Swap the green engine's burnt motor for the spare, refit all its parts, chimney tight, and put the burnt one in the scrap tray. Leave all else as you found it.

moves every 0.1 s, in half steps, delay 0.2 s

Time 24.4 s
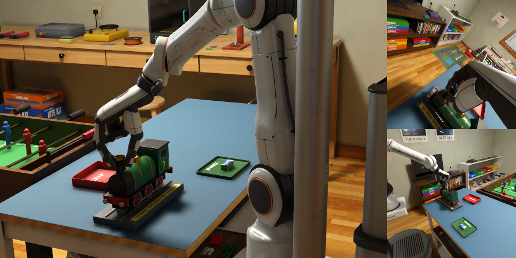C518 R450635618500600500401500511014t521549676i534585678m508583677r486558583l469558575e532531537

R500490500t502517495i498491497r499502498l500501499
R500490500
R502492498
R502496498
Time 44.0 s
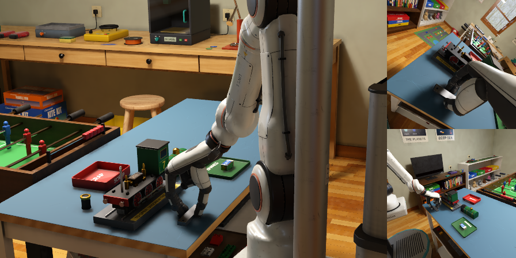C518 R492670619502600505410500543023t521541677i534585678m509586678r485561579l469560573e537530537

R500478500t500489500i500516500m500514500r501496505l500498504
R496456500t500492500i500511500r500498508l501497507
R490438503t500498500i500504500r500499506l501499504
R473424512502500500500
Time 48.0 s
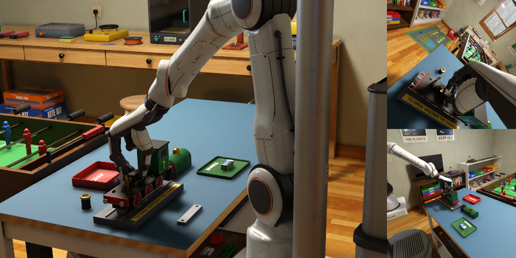C518 R456645634506599512410500543019t522544676i533585678m509584678r486558582l470558574e532531538

R483414534
R472432554
R462456573500498500500r500502499
R455484586
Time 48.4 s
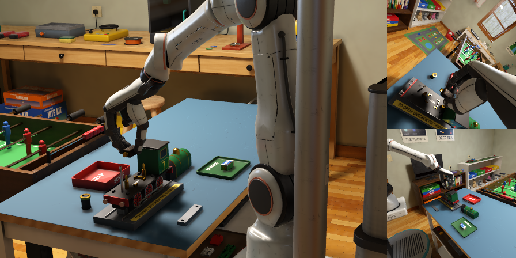C518 R453630639506599513410500543019t522544677i533585678m509584678r486560580l469559572e533530537

R455508586500498500500
R455526584
R457536582502498502500
R458546578
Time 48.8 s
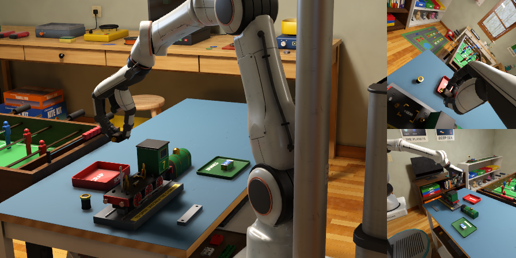C518 R444629657507599511409502542019t522545677i533585678m509584678r486561580l469559572e524535552

R460552574
R462562569504498502500
R465568563
R472568550
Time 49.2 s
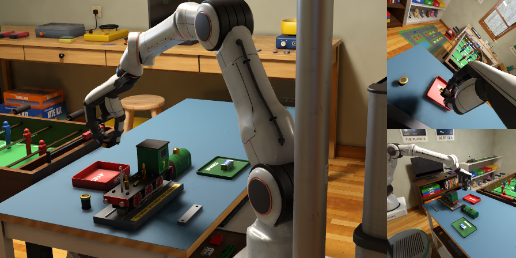C518 R435640674507599511409502541019t522545677i533585678m509584678r486561580l469559572e514546569

R479566538
R488552521
R495532508
R498512500
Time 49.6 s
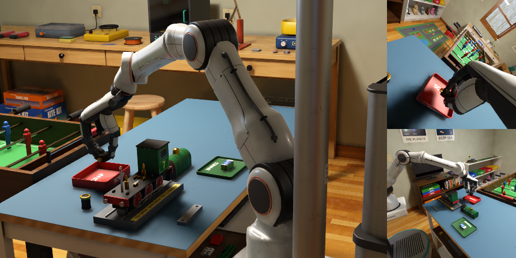C518 R429655684507599511408502540019t522545677i533585678m509584678r486561580l469559572e508558581

hold
hold
hold
R498504500500498502500
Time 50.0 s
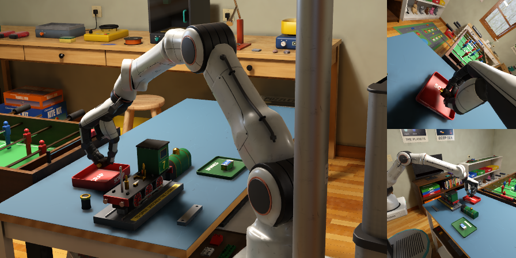C518 R429658685506599512408501540019t522545677i533585678m509584678r486561580l469559572e507560583

R494514500
R494530500500498500500
R496538500
R500536498
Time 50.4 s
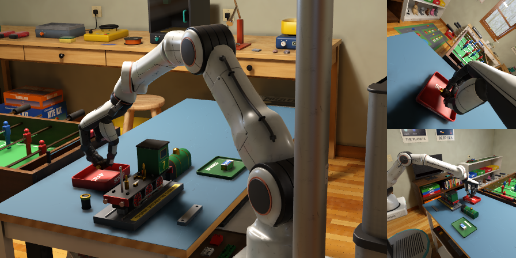C518 R428660685505599512408500539019t522545677i533585678m509584678r486561580l469559572e506561584

R502526498
R500514498
R500508498t500519494
R500502498
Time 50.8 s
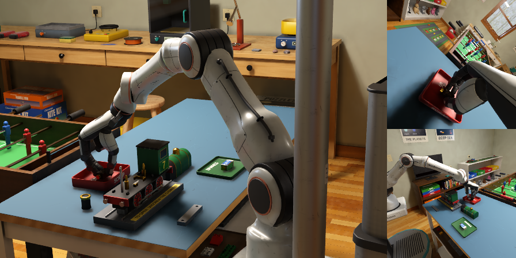C518 R427667685506599513408500539019t522545677i533585678m509584678r486561580l469559572e505564586

hold
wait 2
R502498498t500509498i499496499m500495498
R502500498t500500501i500499500m500499500
Rt500499500i500501500m500501500
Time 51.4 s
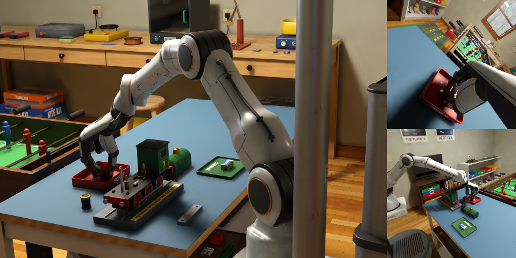C518 R427668685506599513408500539019t521545677i533585678m509584678r486561580l469559572e505564586

R502496498t500499500i500502500m500502500
Rt500499499i500503500m500502500
R500494500t500498500i500503500m500503500
R500486500t500493499i500508500m500510499r500497504l500500503
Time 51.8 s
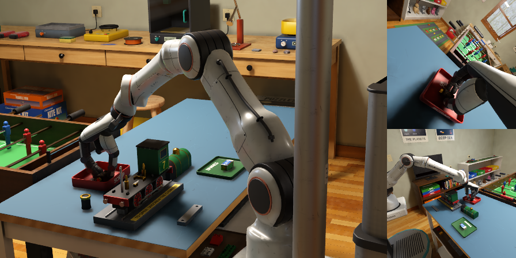C518 R427668685506599513408500539024t521542677i533587678m509586679r486561580l469559572e505564586

R502472498t500489500i500512500m500514499r500496505l500498505
R502448498t500492500i500510500r500498509l501497508
R510428499r500500506l501498507
R538420503500502500500i500502500r500500503l500500504
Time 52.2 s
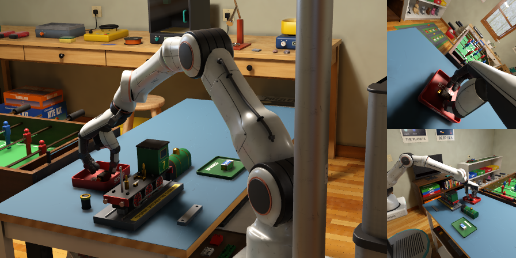C518 R427664685506599513408500539043t521533677i533597678m509598678r486558584l469557576e505563585

R573428508r500500503l500500502
R606444515500504500500l501500502
R626464516r500500503l501500502
R634482517498504500500t500501500r500500503l501500502
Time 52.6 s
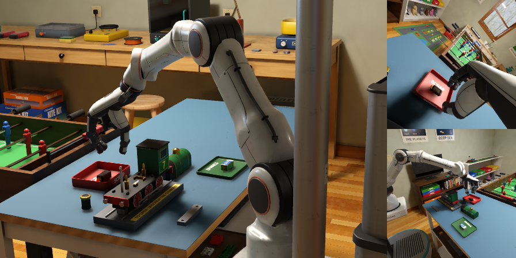C518 R438648687505599514408500540049t521531677i533601678m509601678r486558590l469556582e511556581

R636492519498504498500r500499502l500499501
R640500518498504498500
R638506517498504498500
R638512519498506498500
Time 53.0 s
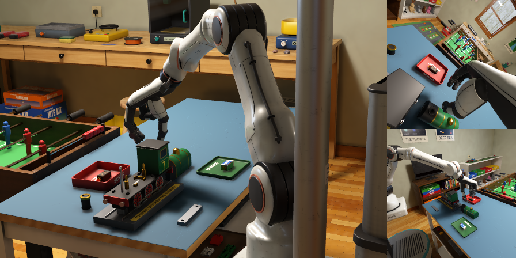C518 R466645692505599513409499542048t521532677i533601678m509601678r486557594l470556584e523550578

R636516517
R634524517500504498500
R628530517500504498500
R616536514498504498500
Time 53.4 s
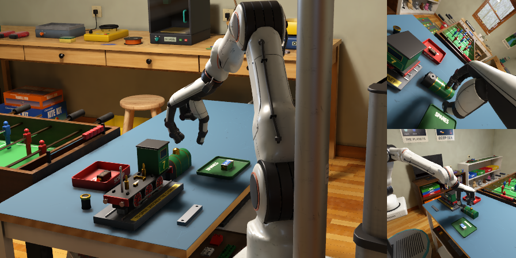C518 R496648696506599513411499545048t521532677i533601678m509601678r486557594l469555584e533548579

R593538510500504498500
R559536505
R526526502
R506512500
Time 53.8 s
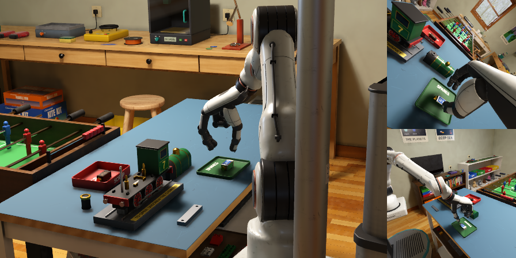C518 R519656699506599512412499548048t521532677i533601678m509601678r486557594l469555584e542552583

hold
R500498498
R500498498
R500500498t500503500i500498500m500497500
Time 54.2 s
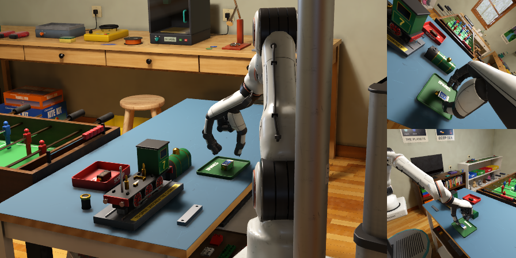C518 R521659699507599512412500548048t521532677i533601678m509601678r486557594l469555584e543553585

R500508502t500506500i500495500m500495500
R500518504m500495500
R500532504t500505500i500495500m500495500
R500540502t500504500i500495500m500495500
R500532500t500504500i500495500m500495500
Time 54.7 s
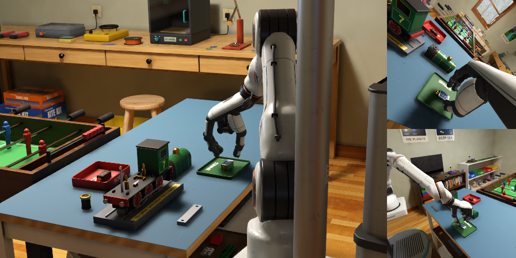C518 R521661700507599512412500548038t521537677i533597678m509597678r486557594l469555584e543554586

R498520498t500505500i500495500m500495500
Rt500505500i500495500m500495500
R500500498t500505500i500495500m500495500
Rt500505500i500495500m500495500
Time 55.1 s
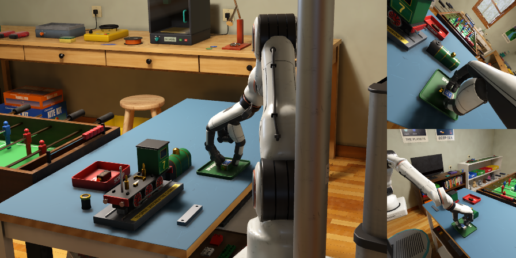C518 R521669701507599512412500548025t521543677i533590678m509589678r486557594l469555584e543557589

Rt500503499i500499499m500499499
Rt501510497i499496499m499496498r500501497l501501498
Rt501517494i499493497m499493496r500500496l501501496
Rt501519494i499491497m499491496r500500496
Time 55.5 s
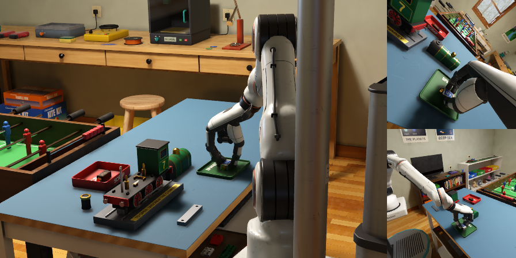C518 R521669701507599512412500548021t522545677i534587678m509587678r486557594l470555584e543557589

Ri499490497r500500496l501501496
Rm500491497r500500496l501501497
Rr500501496l501501497
Rr500501496l500501497
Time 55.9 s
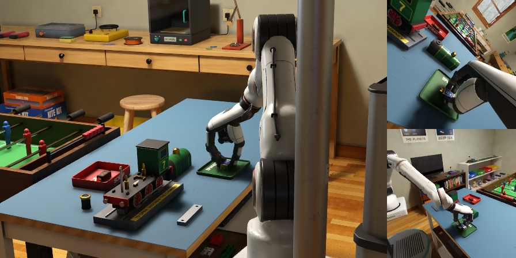C518 R521669701507599512412500548019t521547676i534587678m509587677r486557588l470557579e543557589

hold
R500496498r499501496l500501497
R500496496
Rr499501497l500501497
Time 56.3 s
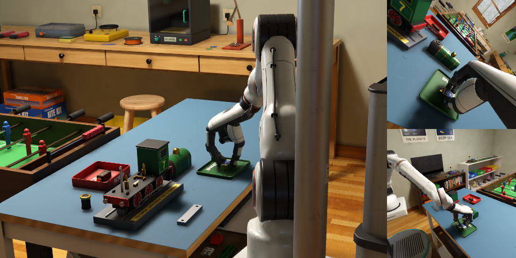C518 R521669701507599512412500548019t521547676i534586678m509587678r486558584l470558576e543557589

hold
Rr500502498
hold
R500490498
R500480498
R498464496
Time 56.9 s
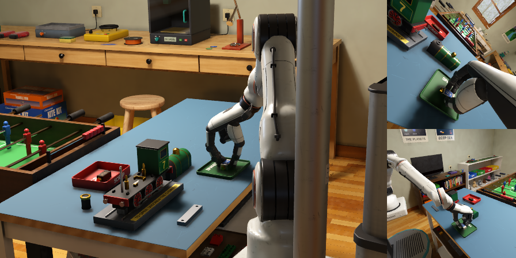C518 R521668701507599512412500548019t521547676i534586678m509587678r486560579l469559572e543557589

R491444489
R480428476
R462420459
R452424448
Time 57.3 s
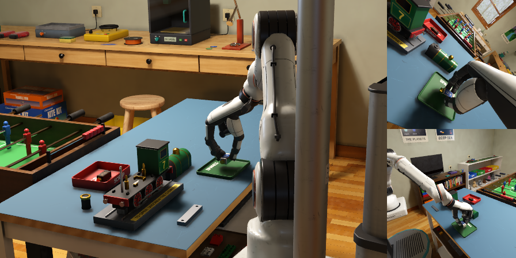C518 R520659699507599513412500548019t521547676i534586678m509587678r486560579l469559572e542551583

R445428440498498500500
R443436437
R438440435
R436444433500498502500
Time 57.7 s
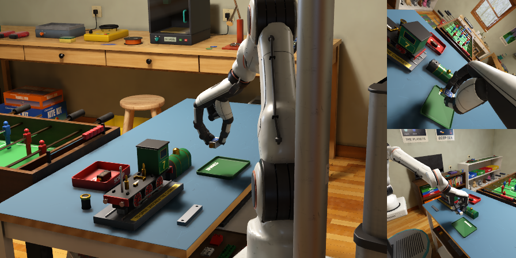C518 R511645690507599513412500547019t521547676i534586678m509587678r486560579l469559572e539544573

R436446431
R436452429
R436456429498498500500
R432460425
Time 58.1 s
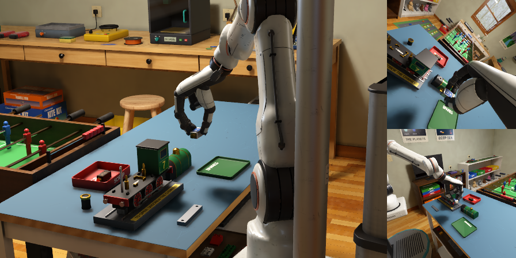C518 R497633676506599514411499546019t521547676i534586678m509587678r486560579l469559572e536536558

R429466424
R432474425498498502500
R432482425
R429496424
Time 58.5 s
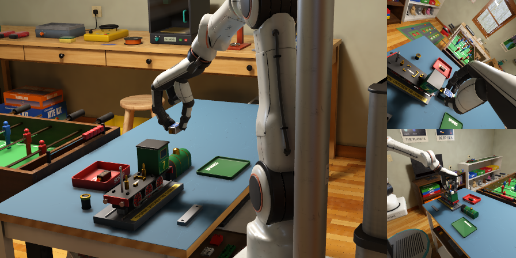C518 R482624660506599514411499546019t521547676i534586678m509587678r486560579l469559572e535532544

R430512426500498502500
R434534431
R445558440
R462574457498498502500
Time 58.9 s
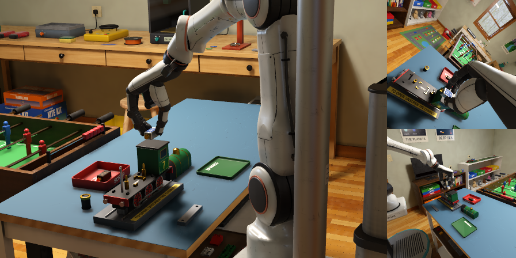C518 R466624644505599514411499545019t521547676i534586678m509587678r486560579l469559572e536530533

R478582474
R489574487
R496550494
R502524498t502518495m499490496r499501500
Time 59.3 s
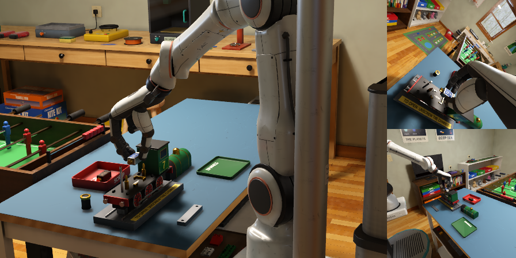C518 R457639634505599513410499544019t521547676i534586678m509587678r486560579l469559572e534530534

R502508500
hold
hold
R502498500
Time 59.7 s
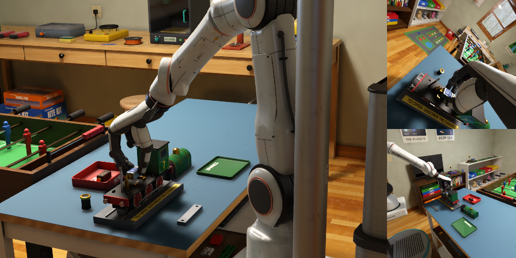C518 R456646633504599513410498544019t522546676i534586678m509586678r485561579l469559572e532531537

hold
R502498500
R502498502
hold
R502500500
hold
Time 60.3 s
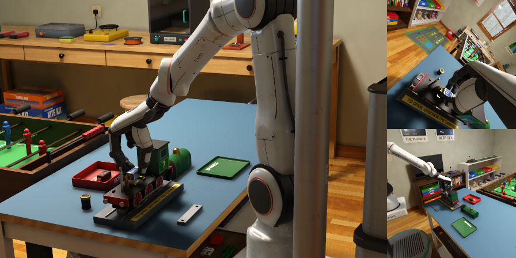C518 R457646633504599513410498544019t522546676i534586678m509586678r485561580l469559572e532531537

hold
hold
R502498498500498498500
R502500498
